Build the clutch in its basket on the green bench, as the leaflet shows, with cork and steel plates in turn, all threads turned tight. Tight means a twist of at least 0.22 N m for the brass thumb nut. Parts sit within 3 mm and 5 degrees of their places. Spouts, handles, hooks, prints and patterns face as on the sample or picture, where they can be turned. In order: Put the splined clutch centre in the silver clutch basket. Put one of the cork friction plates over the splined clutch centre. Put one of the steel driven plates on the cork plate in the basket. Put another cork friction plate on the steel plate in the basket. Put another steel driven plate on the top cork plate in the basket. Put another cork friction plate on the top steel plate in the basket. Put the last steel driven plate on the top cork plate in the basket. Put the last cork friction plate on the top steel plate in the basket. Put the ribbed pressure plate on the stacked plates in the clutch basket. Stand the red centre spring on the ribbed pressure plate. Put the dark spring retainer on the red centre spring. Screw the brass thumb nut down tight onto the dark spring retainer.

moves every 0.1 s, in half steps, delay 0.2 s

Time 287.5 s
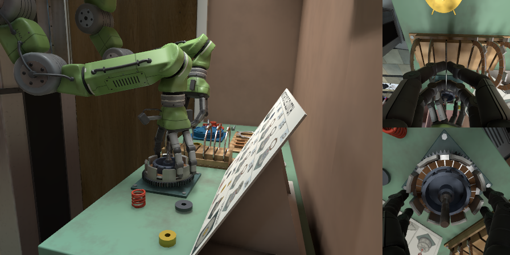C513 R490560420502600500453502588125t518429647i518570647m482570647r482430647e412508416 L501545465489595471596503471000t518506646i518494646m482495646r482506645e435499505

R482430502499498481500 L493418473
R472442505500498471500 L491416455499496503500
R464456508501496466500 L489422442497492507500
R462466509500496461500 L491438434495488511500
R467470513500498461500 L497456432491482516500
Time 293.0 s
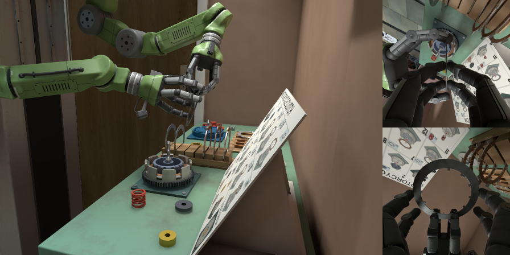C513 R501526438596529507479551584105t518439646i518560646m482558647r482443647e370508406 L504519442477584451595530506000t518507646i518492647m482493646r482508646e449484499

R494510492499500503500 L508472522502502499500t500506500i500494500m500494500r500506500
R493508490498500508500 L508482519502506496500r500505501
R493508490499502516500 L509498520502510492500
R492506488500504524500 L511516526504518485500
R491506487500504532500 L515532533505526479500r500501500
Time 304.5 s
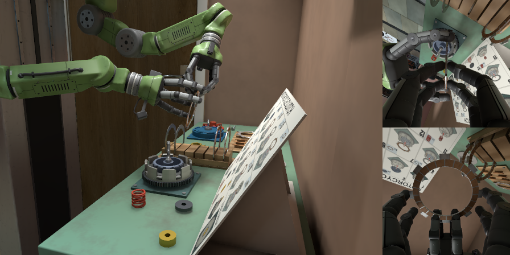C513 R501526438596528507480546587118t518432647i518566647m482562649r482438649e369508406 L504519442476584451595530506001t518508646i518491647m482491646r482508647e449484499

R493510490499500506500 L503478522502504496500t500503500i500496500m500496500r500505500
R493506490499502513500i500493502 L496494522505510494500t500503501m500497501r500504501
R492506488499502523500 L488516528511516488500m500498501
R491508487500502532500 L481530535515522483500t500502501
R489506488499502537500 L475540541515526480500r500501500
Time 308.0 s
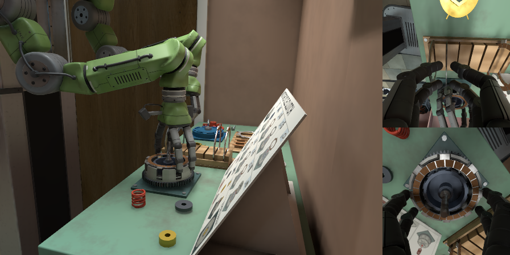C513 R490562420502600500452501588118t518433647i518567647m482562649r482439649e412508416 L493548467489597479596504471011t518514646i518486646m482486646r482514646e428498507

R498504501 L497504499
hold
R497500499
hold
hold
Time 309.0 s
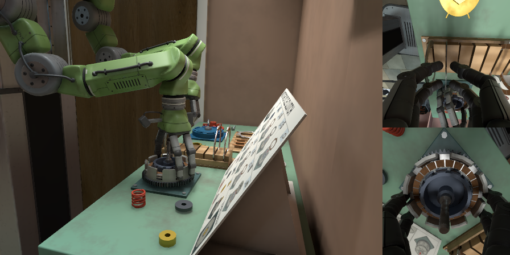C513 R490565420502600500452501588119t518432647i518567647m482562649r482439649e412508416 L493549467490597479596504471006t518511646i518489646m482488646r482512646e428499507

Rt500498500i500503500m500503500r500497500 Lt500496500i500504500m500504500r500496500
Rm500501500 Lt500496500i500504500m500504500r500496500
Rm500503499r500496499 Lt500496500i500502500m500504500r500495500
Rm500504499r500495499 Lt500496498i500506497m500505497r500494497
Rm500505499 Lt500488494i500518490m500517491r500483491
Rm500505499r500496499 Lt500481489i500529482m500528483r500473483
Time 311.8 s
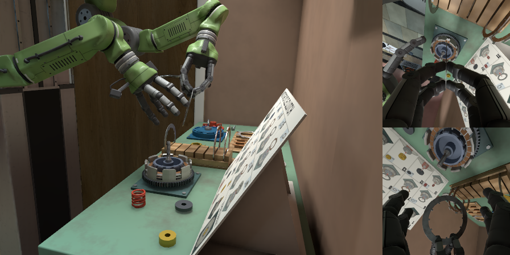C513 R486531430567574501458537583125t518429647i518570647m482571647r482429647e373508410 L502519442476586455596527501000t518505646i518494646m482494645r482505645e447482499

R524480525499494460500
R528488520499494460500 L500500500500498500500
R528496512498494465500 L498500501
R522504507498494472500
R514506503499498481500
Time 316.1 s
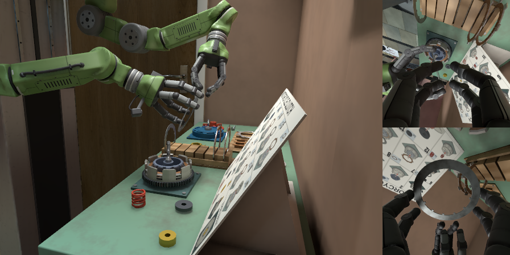C513 R498531434587550504468550580104t518440647i518560646m482557647r482443647e371509408 L512520451480588457598517489011t518514647i518487647m482487646r482514647e453481499

R490508485500506539500 L536544541505524479500
R489510484501506540500 L533544538504516485500
R490510482501506540500 L531546534502508492500
R490510482500506539500 L524546525
R490510482500506539500 L517542515502500499500
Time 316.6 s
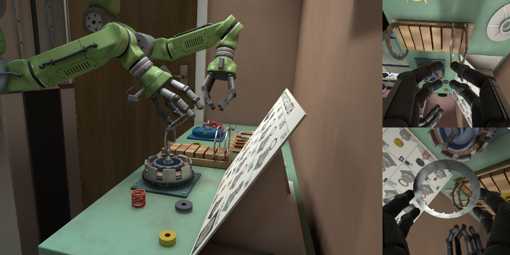C513 R495534429563577501456535583104t518440646i518560646m482557647r482443647e384510413 L522533462485592463596504472011t518514647i518487647m482486646r482514647e457488500

R490510482501506540500 L506536501
R491510480501508540500 L498530494
R491510480498508540500 L495520493
R490510482498506540500 L495510496
R491512484500506539500
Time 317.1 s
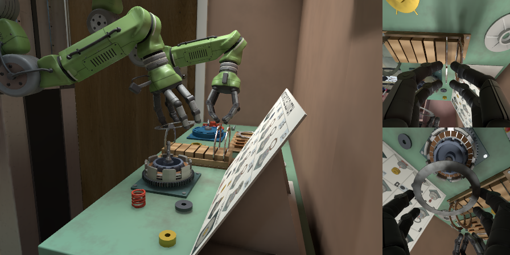C513 R493537425535594499451519585104t518440646i518560646m482557647r482443647e398509416 L525542463485592464596504471011t518514647i518487647m482486646r482514647e458491501

R491518484501506536500 L496500498
R494530487500504529500
R493544490500504522500
R494556495501502512500
R496556498501500504500
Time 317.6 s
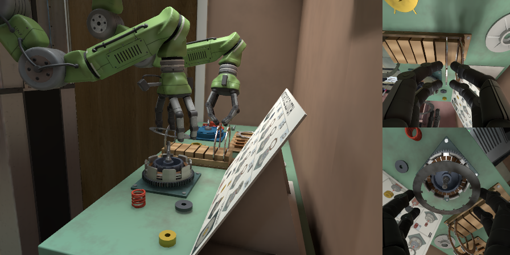C513 R490545421502600498452503588104t518439646i518560646m482557647r482443647e415505417 L524543462486592464596504472011t518514647i518487647m482486646r482514647e458492500

R497544499
R497526499
R498510501
R498502501
hold
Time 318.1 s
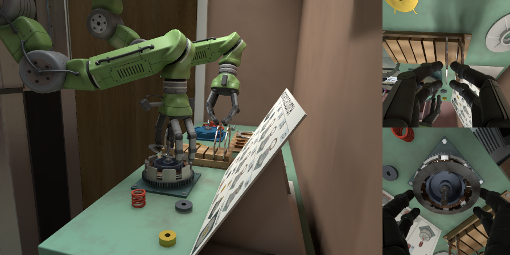C513 R490556421500600499452501588104t518439646i518560646m482557647r482443647e414507416 L524543462486592464596504472011t518514647i518487647m482486646r482514647e458492500

R497498499
hold
hold
R497498499
R496498498 L497498499
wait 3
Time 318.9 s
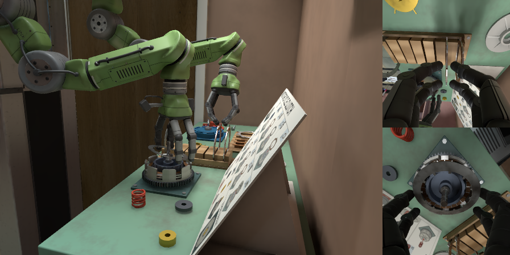C513 R490556420500600499452501588104t518439646i518560646m482557647r482443647e414507416 L524543462486592464596504472011t518514647i518487647m482486646r482514647e458492500

R499500498503500493500 L499502498
R498500497504500485500 L498508497
R495504496509500477500 L495516493
R493508497510498472500 L493522490
R495516496509498477500 L494518492
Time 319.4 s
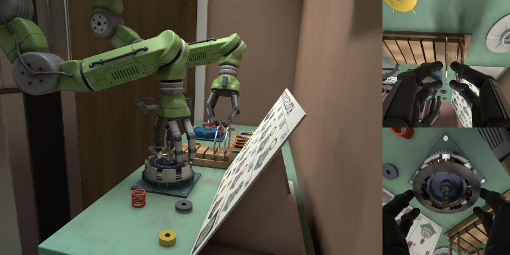C513 R490556420510599502452503588104t518439646i518560646m482557647r482443647e408509416 L524545461486592464596504471011t518514647i518487647m482486646r482514647e458493500

R496524498505500487500 L497510495
R497522499503500493500 L499504498
R498516501
R497510499
hold
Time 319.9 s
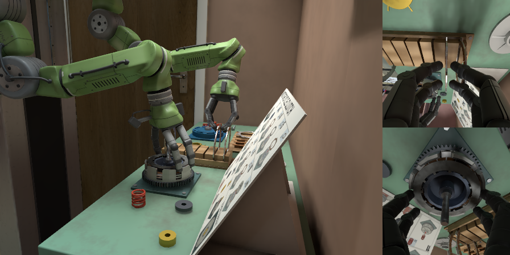C513 R490561420522597507452505587104t518439646i518560646m482558647r482443647e400510415 L524548460486592464596503471011t518514647i518487647m482486646r482513646e457494500

Lr500502501
hold
Rt500500501 Lt500497500i500503500m500502501r500499501
Rt500500501i500499500 Lt500494500i500505500m500504500r500496500
Rt500499500i500501500m500501500 Lm500504500r500495500
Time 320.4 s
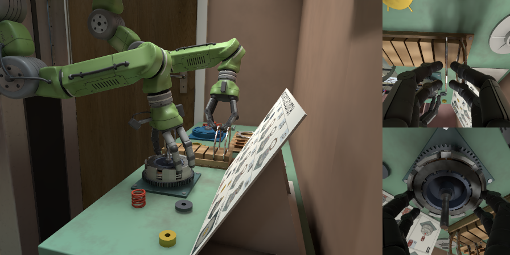C513 R490561420522597507452504588105t518440646i518560646m482558647r482443647e400510415 L524548460486592464596503472011t518514647i518487647m482486646r482513647e457494500

Rt500498499i500502500m500502500r500498500 Lt500494500i500505500m500505500r500494500
Rt500497499i500503500m500503500r500497500 Lt500495500i500505500m500505500r500495500
Rt500497499i500503500m500503500r500496500 L497498499t500499500i500501500m500505500r500495500
Rt500495500i500505500m500504500r500496500 Lt500495497i500508496m500506497r500493496
Ri500506500 Lt500487493i500520490m500518491r500481490
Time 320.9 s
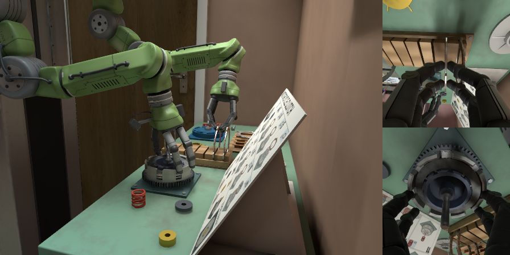C513 R490561420522597507452504588109t518437646i518562646m482561647r482440647e400510415 L524548460486592464596504472001t518507648i518491648m482491647r482508648e457494500

Rt500498500 Lt500479488i500530482m500528483r500471482
Ri500503500 Lt500478487i500531480m500530481r500469480
Ri500501500m500501500
Ri500498500
Rm500501500r500499500 Li500530481r500471481
Rt500501501i500497501r500498500
hold
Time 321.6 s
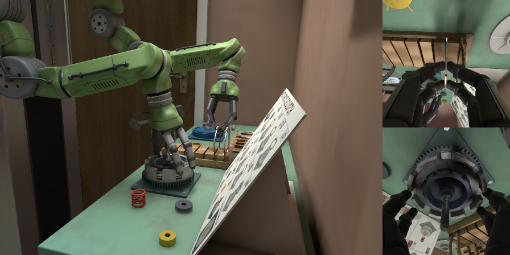C513 R490562420522597507451505587117t518434646i518567646m482564647r482437647e399510415 L524548460486592464596504472000t518506646i518493646m482492646r482506646e457494500

Rt500498501i500501501m500503500r500496500
R499492498t500492500i500508501m500509500r500491500 L497490499
R499482498i500509500m500509500r500491500 L497480499
R498464501499500498500i500505500 L500462500e506494498
R497450502499500496500 L501446497
R489444502501500487500 L496432488
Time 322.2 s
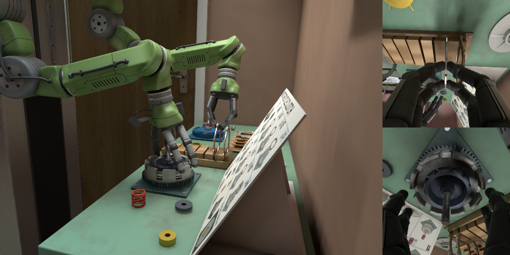C513 R490559420522597507451505587126t518427647i518575647m482573647r482427647e400510415 L524545460486592464596504472000t518506646i518493646m482492646r482506646e457493500

R484446501500500478500 L491426477
R475454505498500470500 L486422461501498502500
R467462508499500464500 L476426448499494506500
R464468511500500461500 L467436442497490509500
R466470511500500461500 L459454441497484514500
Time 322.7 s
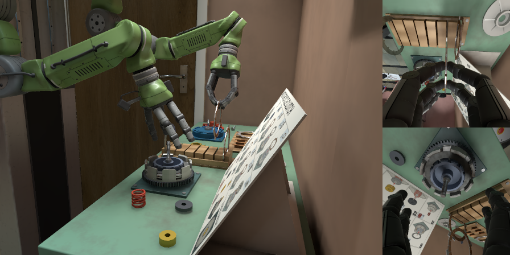C513 R486544421543590506454516587126t518426647i518574647m482574647r482426647e385510415 L521525452486592463596505474000t518506646i518493646m482492646r482506646e459485497

R480470516500500461500 L454474451495478518500
R494470523500500461500 L453488464495474521500
R508468529500500461500 L457498483493474522500
R519466531500500461500 L462502497493474522500
R525466533502500460500 L471502508495478518500
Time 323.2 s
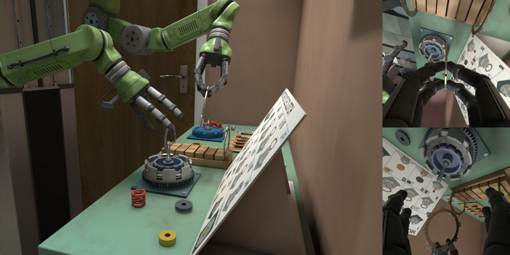C513 R482536425569572506461530587126t518426647i518574647m482574647r482426647e366506412 L511518440480588458598518491000t518506646i518493646m482492646r482506646e455481496

R525466533500500461500 L478502510496484512500
R527468532500500461500 L486502507497490509500
R529468531501500463500 L491500504
R528478527501500470500
R528486520500498478500 L498500501500500500500
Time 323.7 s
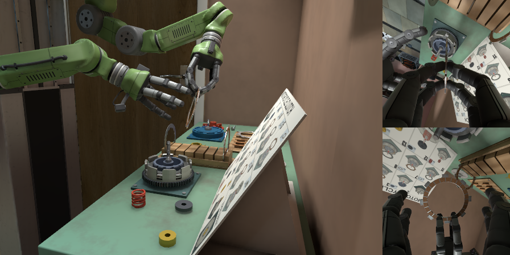C513 R491526434591540505476542587126t518426647i518574647m482574647r482426647e362505403 L504518442476584451595530506000t518506646i518493646m482492646r482506646e449482499

R528496512499498488500
R523500506
R516502501
R508502502
hold
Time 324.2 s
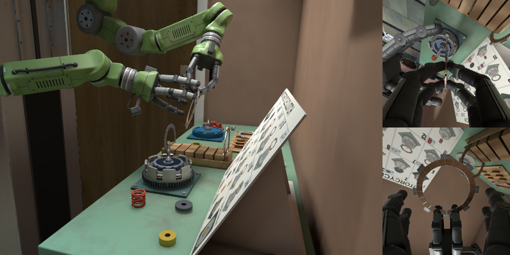C513 R498524437595531506480545587126t518426647i518574647m482574647r482426647e367507405 L504519442476584451595531506000t518506646i518493646m482492646r482506646e449482499

hold
hold
R503500501501502497500
R507502503499502496500
R509504503
R509504503499500498500
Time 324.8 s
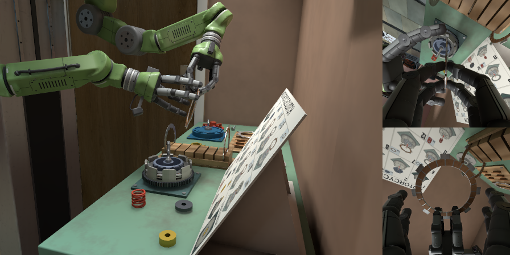C513 R499525438595530506481545587126t518426647i518574647m482574647r482426647e369508405 L504519442476584451595531506000t518506646i518493646m482492646r482506646e449482499

R506502501
hold
hold
hold
Rt500505500i500495500m500495500r500505500
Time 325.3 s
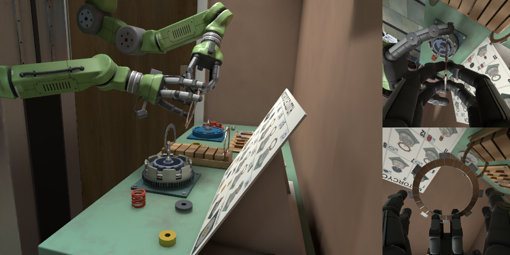C513 R501525438596529505481545587126t518427647i518573647m482573647r482427647e370508406 L504519442476584451595531506000t518506646i518493646m482492646r482506646e449482499

hold
Rt500505500r500504499
Rt500503500i500496500m500496500r500502499
Rt500499500i500499500m500499500r500501500
Rt500502501i500494502m500494502r500505502
hold
Rt500505501i500494501m500494501r500505501
hold
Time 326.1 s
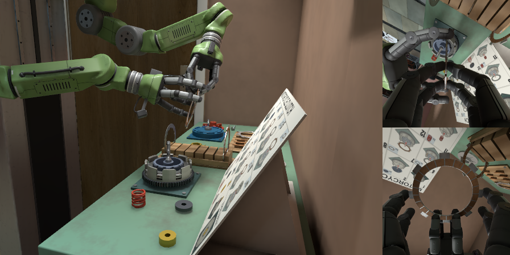C513 R501525438596529505481545587119t518432647i518567648m482564648r482435648e370508406 L504519442476584451595531506000t518506646i518493646m482492646r482506646e449482499

Rr500502500
Ri500494501
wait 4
Rt500503501i500496501m500501500r500499500
Rm500502500
R497500502
Rm500501500
Rt500504501i500495502m500499500r500501500
Rm500498500 Lt500484492i500524487m500524487r500477487
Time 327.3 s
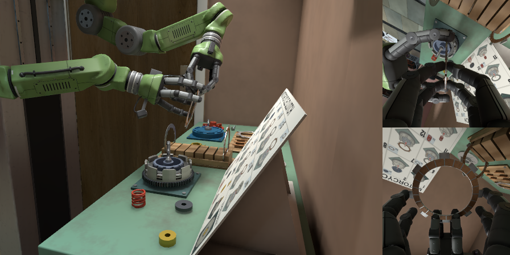C513 R501525438596529505481545587118t518432647i518566647m482562648r482437648e370508406 L504519442476584451595531506000t518506646i518493646m482492646r482506646e449482499

Lt500495497i500509496m500509496r500492496
R497500499i500495501r500501500 Lt500501500i500499500m500499500r500501500
R497502499 L498496501t500501500i500499500r500501500
R496504498 L499492503t500501500i500498500m500498500r500501500
R497508495 L504480512t500502499i500498499m500498499r500501499
R494510492 L506470520t500505499i500496499m500495499r500505499
R494510492499502506500 L500478522502504496500t500505500i500496500m500496500r500506500
R493508490499502513500t500503501i500496501m500501500r500499500 L493494522505508494500
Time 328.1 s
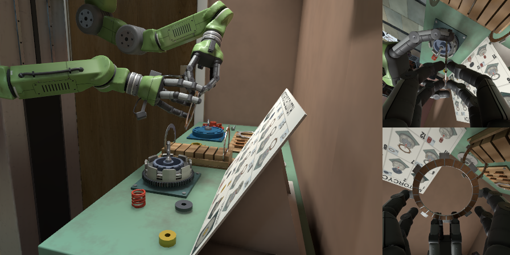C513 R501527437596529505481545587118t518432647i518566647m482561648r482438649e369508406 L505517443476584451595531506002t518509646i518490646m482490646r482508646e449481499

R492506488500502522500m500502500r500498500 L482512527509516489500t500502501m500499501
R489506488499502530500t500502501i500497501m500503500r500497500 L472528537513522484500
R489506488499500534500t500503501i500496501m500501500r500499500 L463540545515524480500
R490508485499500537500t500504501i500495501m500499500r500501500 L459544550517526479500
R489508484498502540500t500505500i500493501m500496500r500504500 L457546554517528479500
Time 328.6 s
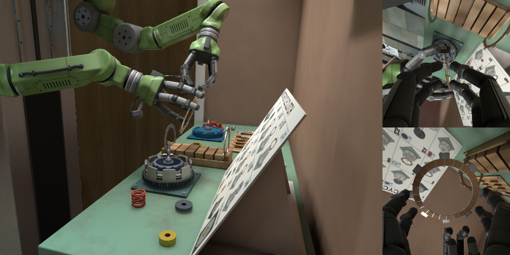C513 R499530434590543504476543587119t518432647i518567647m482562648r482437648e370508407 L502517450478588459597522497011t518514647i518486646m482486646r482514646e445480501

R490510485498502540500 L459546553515526480500
R490510485498502540500 L459548550513522484500
R490510482498502540500m500501500r500499500 L461548549511518488500
R490510482498502540500t500503501i500495501m500502499r500498499 L467546537507510493500
R490512482498502540500i500496501m500503499r500497499 L474546525
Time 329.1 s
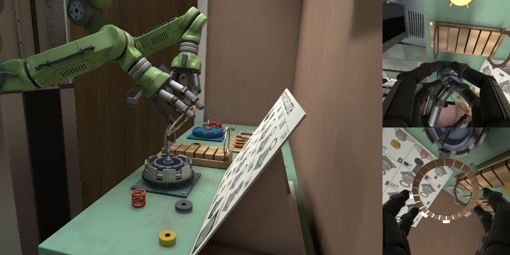C513 R496534430567575503462531587118t518432646i518566647m482559648r482440649e384510413 L491531466489597476597505475012t518514647i518486646m482486647r482514646e426491508

R490514482498502540500t500502501i500497501m500503499r500497499e572500513 L484542511
R493512483498502540500i500498501m500503500r500497500e576498511 L491534501
R493512483497502541500m500503500r500497500e574492509 L496524498
R492512481497502541500e571484504 L496514498
R490516482498502540500t500501500e566484503 L497506499e500508500
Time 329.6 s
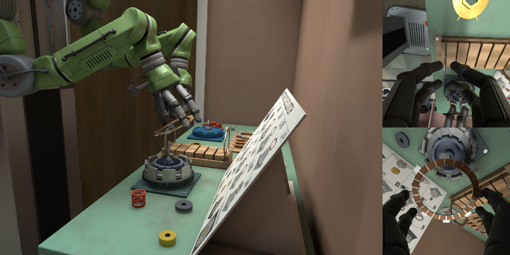C513 R493537425539592501455518587119t518432647i518567647m482563647r482436648e398510416 L486542470491597479596503472012t518514647i518486646m482486647r482514646e421495510

R491520487499502537500t500503500i500495501m500498500r500502500
R492532488499502527500t500504501i500492502m500496501r500504501
R494544492499500520500t500505502m500495501r500505501
R495556496499500513500t500506501
R498556497i500493501m500497500
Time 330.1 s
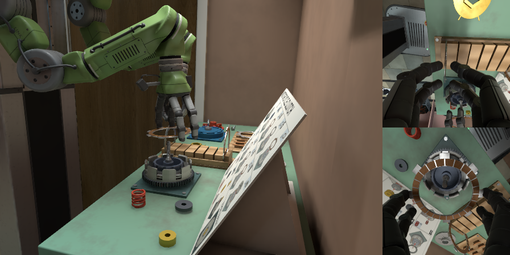C513 R490545421505600500452503588118t518432646i518566647m482562648r482437648e414506416 L486544470491597479596503472012t518514647i518486646m482486647r482514646e421496510

R497544499r500502500
R497526499t500504501i500493501m500500499r500500499
R497510499t500503501i500495501m500502499r500498499
R498502501m500503499r500497499
Rt500503501i500496501m500504500r500497500
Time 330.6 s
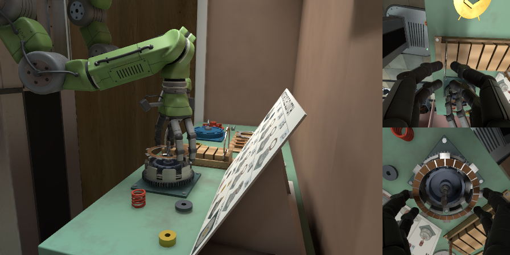C513 R490556420501600499452501588118t518433646i518567647m482559648r482440648e414507416 L486544470491597479596503472012t518514647i518486646m482486647r482514646e421496510

Ri500497501m500503500r500497500
R497500499t500502501m500503500
R497508499 L494504499501502497500
R499518498r500499499 L492508498499502496500
R499528498501500497500i500497500 L493516497
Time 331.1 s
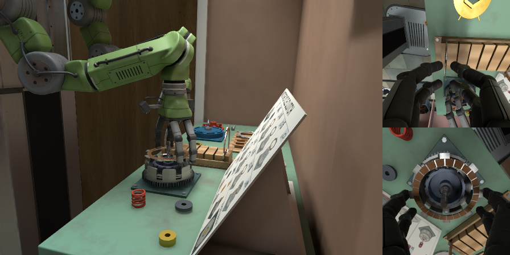C513 R490557420501600499452501588119t518432647i518567647m482564647r482436648e413508416 L486544470491597479596503472012t518514647i518486646m482486647r482514646e420496510

R499534498t500502500 L495524496
R498526501t500503500i500497501 L497520495
R498514501 L498512497
L497506499
R497502499t500502501i500497501
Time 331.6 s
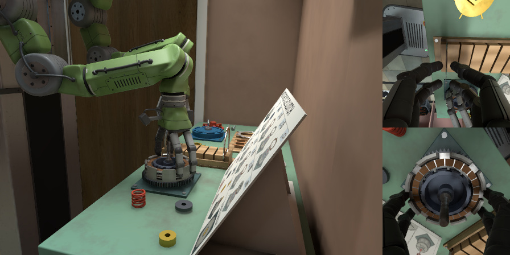C513 R490564420502600499452502588119t518432646i518567646m482564647r482435647e412508416 L485549469492597479596501471012t518514647i518486646m482486647r482514646e419498511

R497500499
L497498499
Rt500501500i500498500 Lt500497500i500502500m500503500r500498500
Ri500499500 Lt500495500i500504500m500505500r500496500
Rt500499500i500501500 Lt500495500m500505500
Rt500499500i500501500m500502500r500498500 Lt500495500i500504500m500505500r500496500
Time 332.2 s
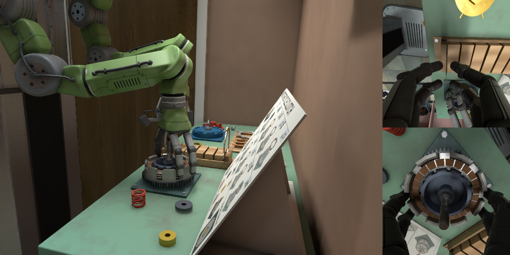C513 R490564420502600500452502588119t518432646i518567646m482564647r482435647e412508416 L485549469492597479596501471011t518514647i518486646m482486647r482514646e419498511

Rt500498500i500502500m500503500r500497500 Lt500495500i500504500m500505500r500496500
Rt500497500i500503500m500504500r500496500 Lt500495500i500504500m500505500r500496500
Ri500502500m500503500r500497500 Lt500499500i500505500r500495500
Rt500499500m500503499r500498500 Lt500495498i500506498m500507497r500495498
Lt500487493i500518491m500519490r500483491
